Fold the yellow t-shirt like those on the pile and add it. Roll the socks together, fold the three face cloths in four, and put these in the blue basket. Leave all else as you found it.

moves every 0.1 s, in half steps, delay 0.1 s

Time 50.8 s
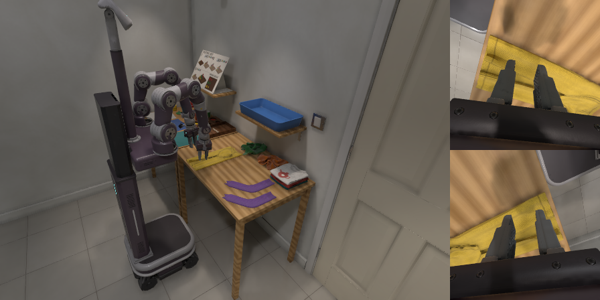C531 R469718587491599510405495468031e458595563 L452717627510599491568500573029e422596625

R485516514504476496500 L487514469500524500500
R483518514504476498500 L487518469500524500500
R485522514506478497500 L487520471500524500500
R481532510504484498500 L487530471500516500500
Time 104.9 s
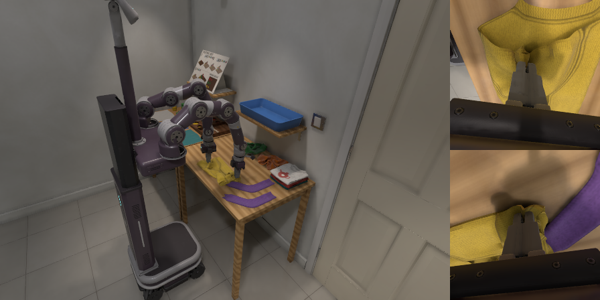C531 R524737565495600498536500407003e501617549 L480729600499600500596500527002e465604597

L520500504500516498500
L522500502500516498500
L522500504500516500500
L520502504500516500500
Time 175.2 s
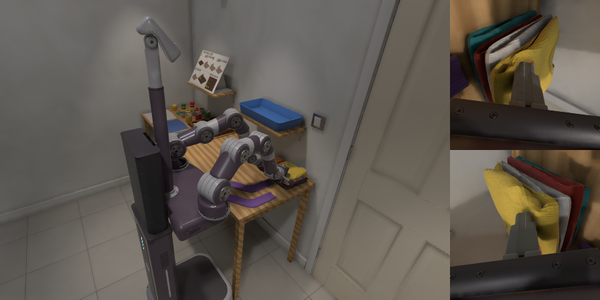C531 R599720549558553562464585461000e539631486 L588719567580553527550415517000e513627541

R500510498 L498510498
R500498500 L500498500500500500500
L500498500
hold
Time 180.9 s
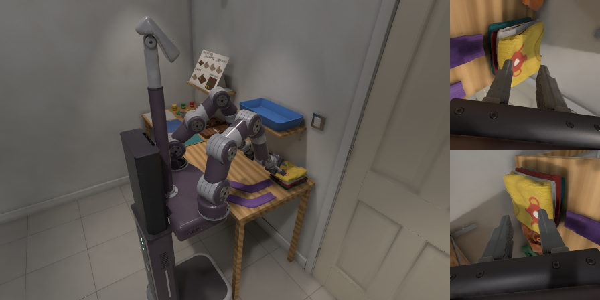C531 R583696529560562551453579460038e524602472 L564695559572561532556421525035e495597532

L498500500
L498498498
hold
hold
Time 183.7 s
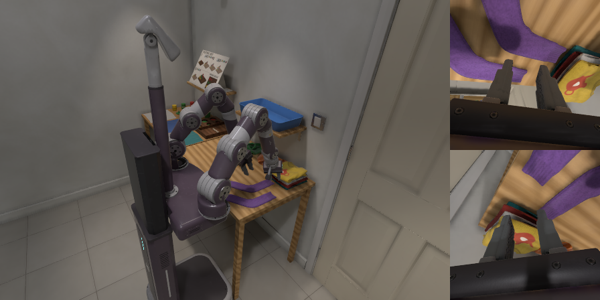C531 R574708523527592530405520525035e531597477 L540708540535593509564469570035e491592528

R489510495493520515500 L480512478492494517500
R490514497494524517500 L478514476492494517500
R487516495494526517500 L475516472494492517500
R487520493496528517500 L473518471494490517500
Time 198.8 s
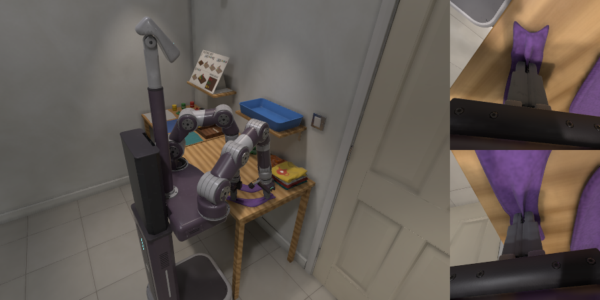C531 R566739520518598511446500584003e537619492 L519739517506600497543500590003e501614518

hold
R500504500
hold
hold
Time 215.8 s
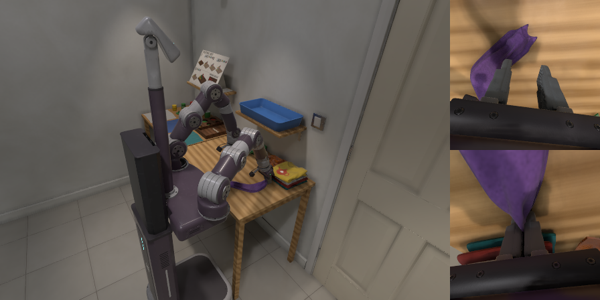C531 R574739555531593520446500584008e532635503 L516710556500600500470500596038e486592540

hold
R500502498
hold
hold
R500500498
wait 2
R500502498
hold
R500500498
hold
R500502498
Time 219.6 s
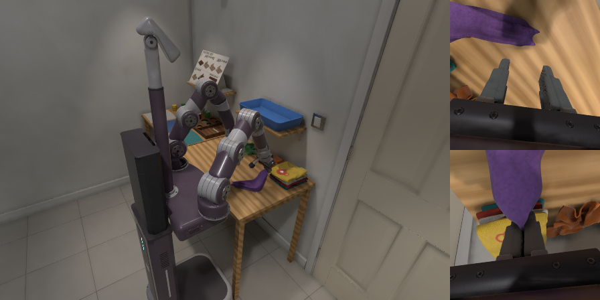C531 R569711547530589533437493577008e527607491 L519703555512599506404510526044e481587535

R494468484502492498500 L506494495501476492500
R494468482502492496500 L506492495499476490500
R494466484502492496500 L505492493499476488500
R492466485500490496500 L505494493501478486500
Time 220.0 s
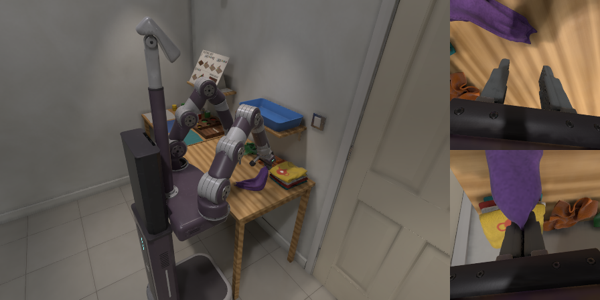C531 R569704544531588536432493573008e525601486 L521702554517598508402517507044e479586534

R494468484500490496500 L507494493501478486500
R494466484499490494500 L509494493499476486500
R494466484499490494500 L507494493499478486503
R496466484501490494500 L507494493499478486500
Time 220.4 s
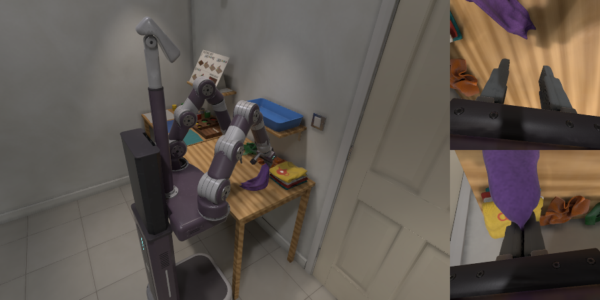C531 R568696541531587539427496568008e523595481 L523701553526596512404527490045e478585532

R496466484501490494500 L509494493498478484500
R496466484499490494500 L509494493498478484500
R497468486499490494500 L507494493499482486500
R497480490 L504496496499490490500
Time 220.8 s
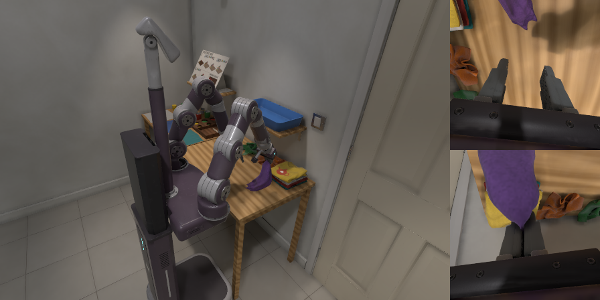C531 R567689538532585541422500562008e521590476 L525700552534593515411537474047e477584531

R498492496 L502498496500496496500
L500498498
hold
hold
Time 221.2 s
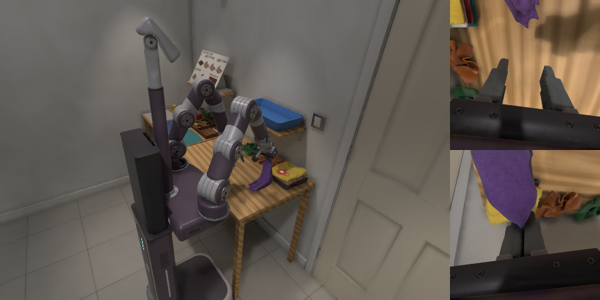C531 R567688537532585542421500561008e520589474 L525700551536592516413539471047e477584530

R498496496 L498498498500498498500
R497484492500494496500 L502498496499492492500
R497470488499490494500 L508496495497484488500
R499464488499490494500 L509496491494480484500e497504494
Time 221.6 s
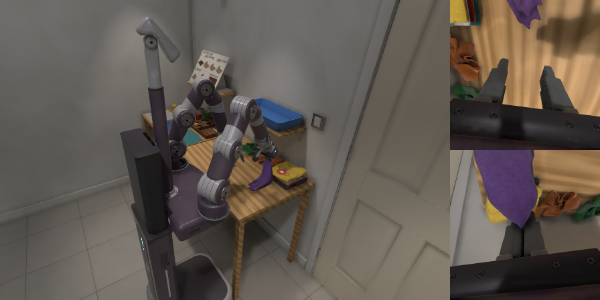C531 R567685536533584543419502559008e519588473 L526700551539591517416542467047e477584530

R501464488499492492500e492494485 L509496491494480482500e493508495
R501464488499492492500e488482479 L509496493494482482500
R499466488499490492500 L509494493494482480500
R501466490499490492500 L509496493494482480500
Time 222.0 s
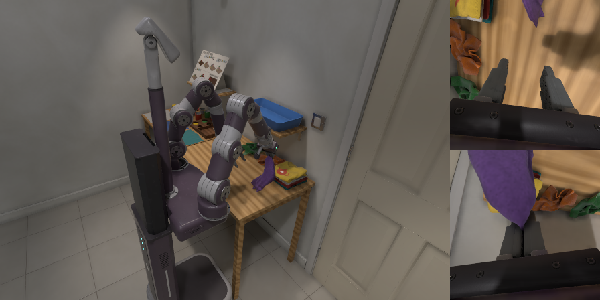C531 R567678534534583545415506553008e516584468 L528699550548586519427551453047e477585529

R501466490499492492500e493496489 L509496493494482482503e497510494
R503466492499492492500 L509496491492484483500
R503464492499492492500 L509496491490484481500
R503464494499492492500 L511496493490484479500
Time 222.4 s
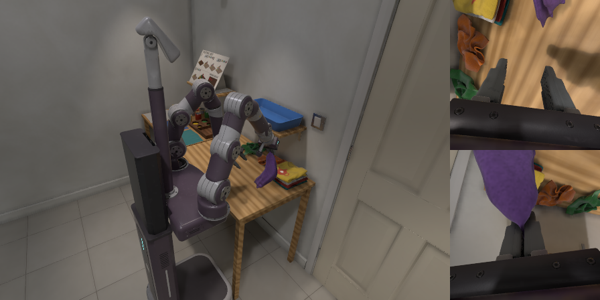C531 R568671532536581546413512547008e513581463 L531699548556580521442557442050e477587528

R503468494499492492500 L511498493492484481500
R503466494499492492500 L511498491492486481500
R503466492499492492500 L511496491490486479500
R503466492499492490500 L511496491488486479500
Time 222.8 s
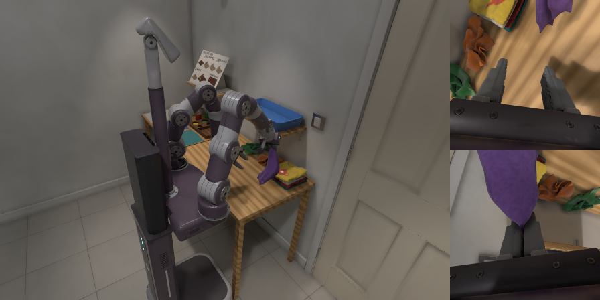C531 R569664531538579548411517542008e511579459 L534698547565572523458560431050e480589528

R501466494499492490500 L513498491488488479500
R501468494497492492500 L513498491490490479500
R503468494497494492500 L513498491490490479500
R503468494499494492500 L513496491488490479500
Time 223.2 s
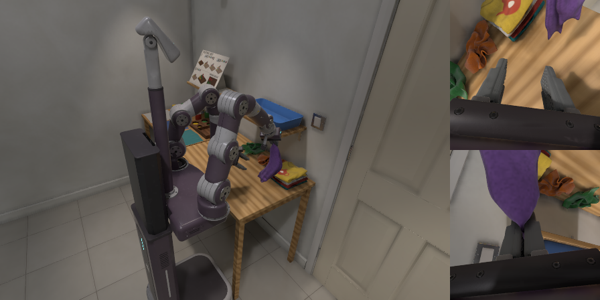C531 R570657530540577549410524536008e508577455 L537698545574563523474558423050e483593528

R503466494499492490500 L513496491488490479500
R501468494499492490500 L513498489488490479500
R501468494499494492500 L515498488486492477500
R503468494499494492500 L515498488486494477500
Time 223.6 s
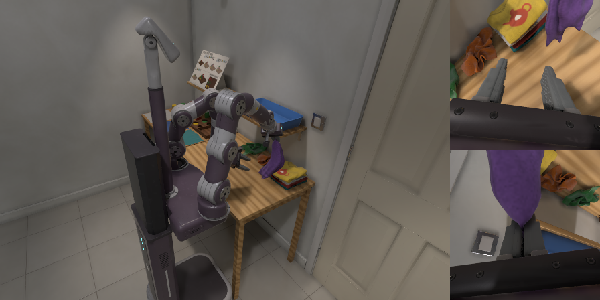C531 R571650529543575551410530531008e506576452 L540698543581553523489553416050e488598528

R504468496497494490500 L515498490486494477503
R504468496497494490500 L515496490488494479500
R504468496499492490500 L513496489488494477500
R503468494499492490500 L513498487486496477500
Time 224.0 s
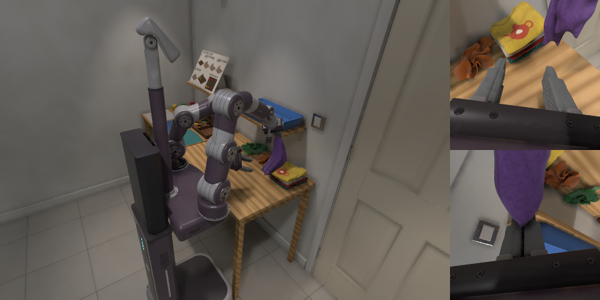C531 R572643528545572552411536526008e504575449 L544697541588542522502545410053e492604528

R503470494499494492500 L517498488486496477500
R502470496497494492500 L517498490486498477500
R502470498497494490500 L515498490486498479500
R502476498499496492500 L509498491488498483500
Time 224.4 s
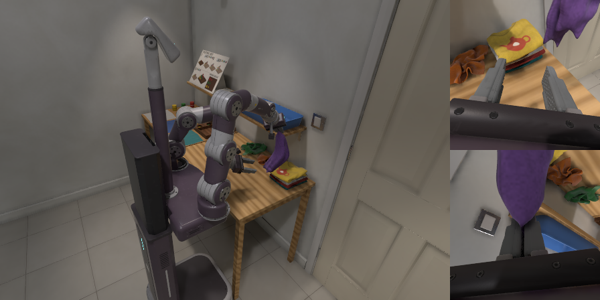C531 R573637527547570554412543521008e502575447 L548697538593529521510533406053e497612527

R500484498500496496500 L505498493493498489500
R500492498500498498500 L502498496
hold
R498498500
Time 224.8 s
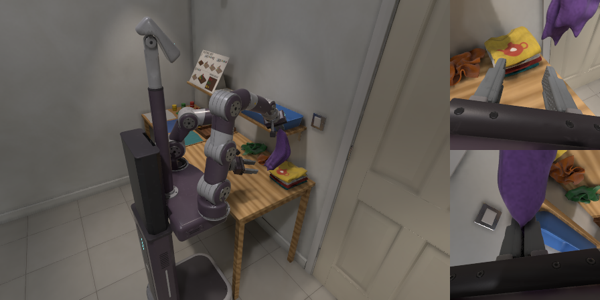C531 R574634527548569554413545519008e501575446 L549698537595524521514528405053e499616526

hold
hold
hold
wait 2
R498498500500496500500 L500496500500502500500
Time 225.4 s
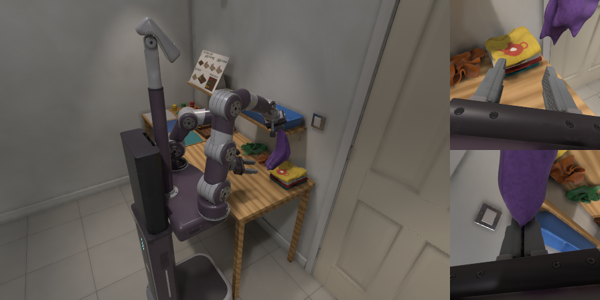C531 R574634527548569554413545519008e501575446 L549698537595524521514528405053e499616526

R498500504500494500500 L502494500498504502503
R501502508500488500500 L502492498496508502500
R501504510500484498500 L502490498496512504503
R501504510500482498500 L504486498498512504500
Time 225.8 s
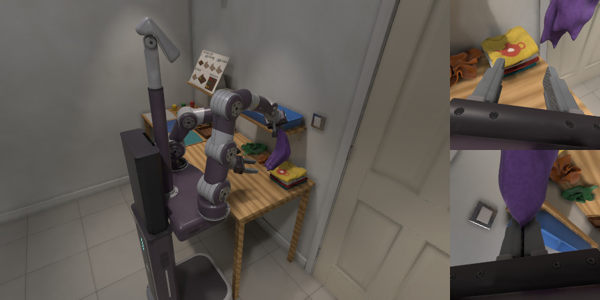C531 R574635528544569557412545513008e502575447 L550697537595526516509526404059e498614528

R501504512500482500500 L502486496499512506503
R501504512500482500500 L502488496497512506500
R501502512500482500500 L504488498496512504500
R501504510500482500500 L504488498496512504500
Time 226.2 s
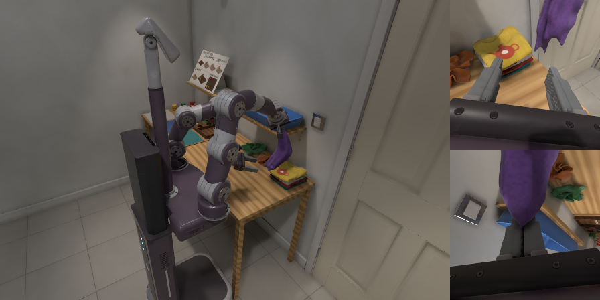C531 R575636531536569563411545501008e505576449 L551694537595530507499525403062e495609532

R501504512500482498500 L502488498497512506505
R501504512500482498500 L502488496497512506500
R501502510500482500500 L502488496496512504503
R501504510500482500500 L504486498496512504500
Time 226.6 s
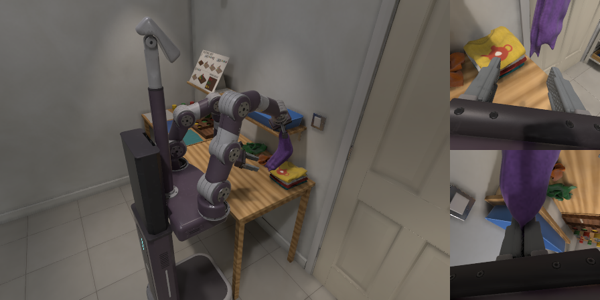C531 R576637534527569567412545489007e509577451 L551692536594534498490522403070e491605535

R501504510502482500500 L504486498496514504503
R501504510500482500500 L502488498498514504500
R499502512500482500500 L502488498499512506503
R499504510500482500500 L502486498497512506500
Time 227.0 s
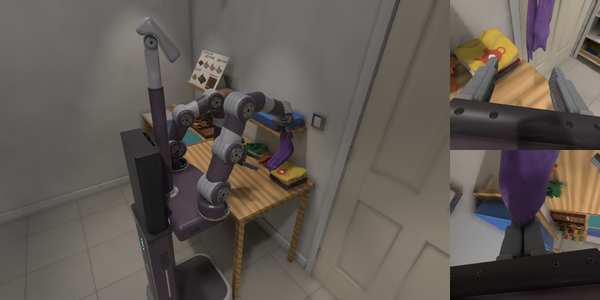C531 R576639536518569570414545477007e514578453 L552689536592537488480520404076e488601537

R501504510502482500500e511506507 L502486496496512504500e501482514
R503504510502484500500e513508507 L504484498498512504500e518478522
R503504510500484500500e513508507 L502490498498510504503e522482522
R501502508500486500500 L500496498498506502500e511492513
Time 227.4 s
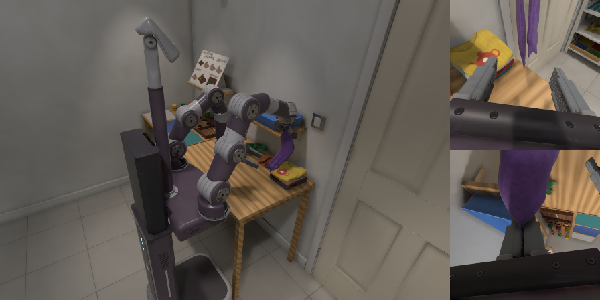C531 R577640539509569572417545467007e518580456 L553687536589541480470518406079e488596540

R498502504500490500500 L498498498e505500506
Le500502502
R498498498500498500500
hold
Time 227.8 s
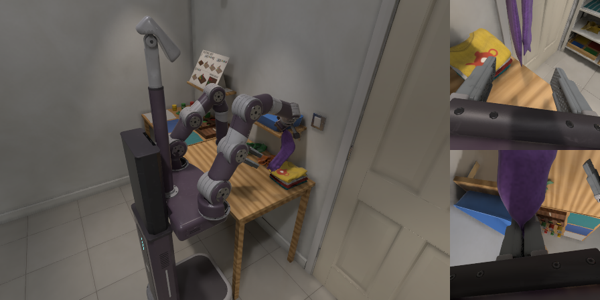C531 R577641540504569572420545462007e521582457 L553687535588541478469517407079e489595542

hold
hold
L498498498
hold
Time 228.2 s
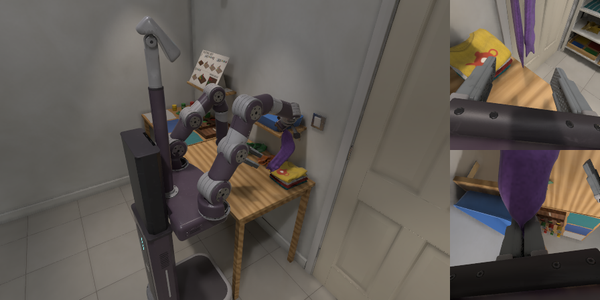C531 R577641540504569572420545461007e521582458 L553687536588541478469517407079e489596542

hold
hold
hold
hold
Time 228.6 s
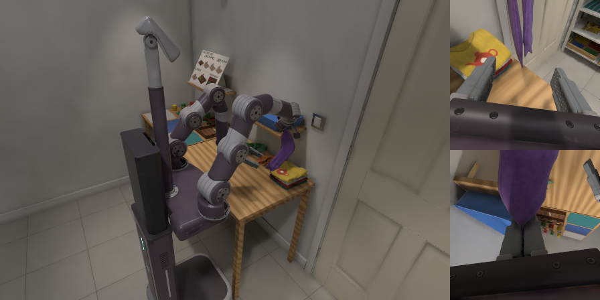C531 R577641540504569572420545461007e521582458 L553686535588541478469517407079e489595542

hold
hold
hold
hold
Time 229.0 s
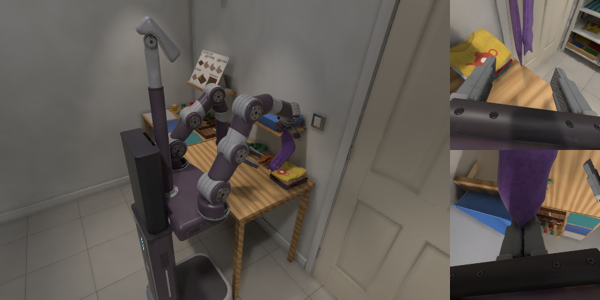C531 R577641540504569572420545461007e521582458 L553686535588541478469517407079e489595542

hold
hold
hold
hold
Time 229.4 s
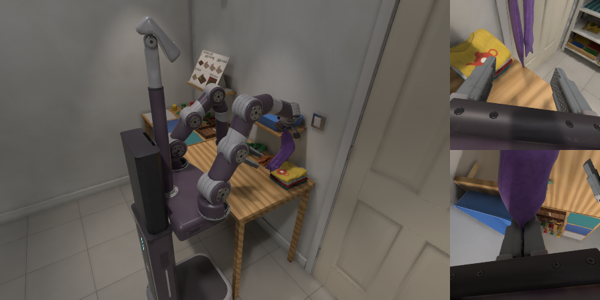C531 R577641540504569572420545461007e521582458 L553686535588541478469517407079e489595542

hold
hold
hold
hold
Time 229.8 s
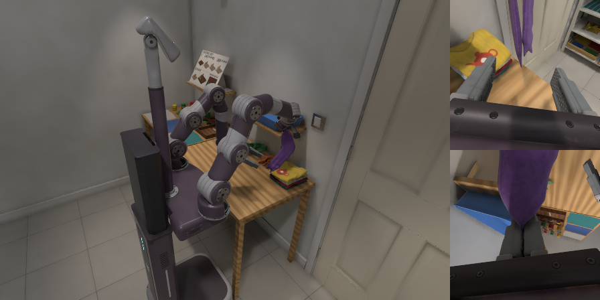C531 R577641540504569572420545461007e521582458 L553686535588541478469517407079e489595542

hold
hold
hold
hold
hold
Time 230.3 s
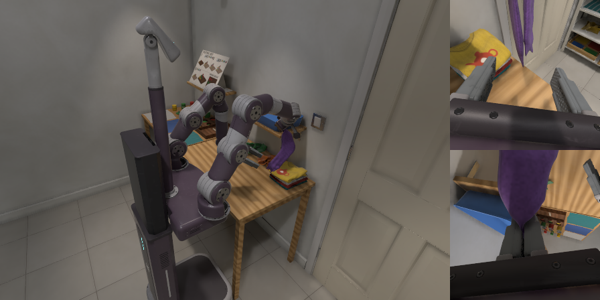C531 R577641540504569572420545461007e521582458 L553686535588541478469517407079e489595542

hold
hold
hold
L504500498
L510504497500500500496
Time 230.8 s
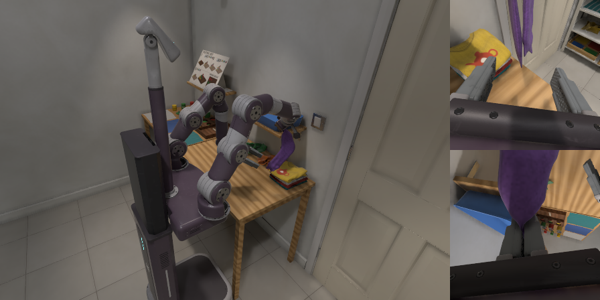C531 R577641540504569572420545461007e521582458 L553687535588541478469517407079e489595542

L518508494
L516508494
hold
hold
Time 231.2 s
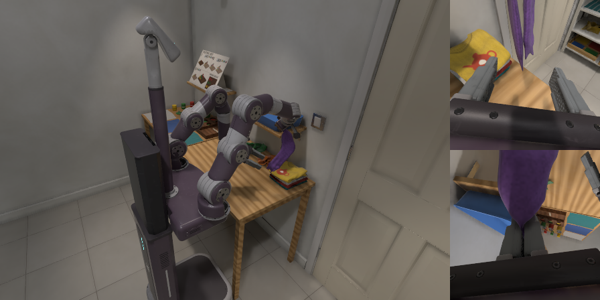C531 R577641540504569572420545461007e521582458 L557688535588541478469517407075e492597541

hold
hold
hold
L504502498502502500494
L512506495504502500493
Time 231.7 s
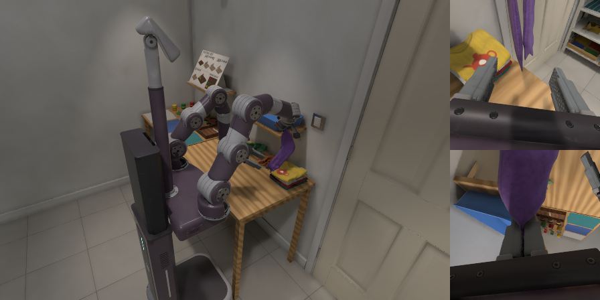C531 R577640540504569572420545461007e521582458 L556688535588541478469517407075e492597541

L521510494506502497500
L527514493508504497500
L531516491508504497500
L529516491508504497497
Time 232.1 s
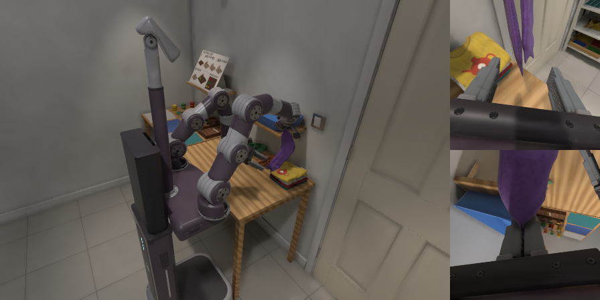C531 R577641540504569572420545461007e521582458 L561691534588541477467521408068e495600540

L521512494508504499500
L514506497
L506502497502500500500
hold
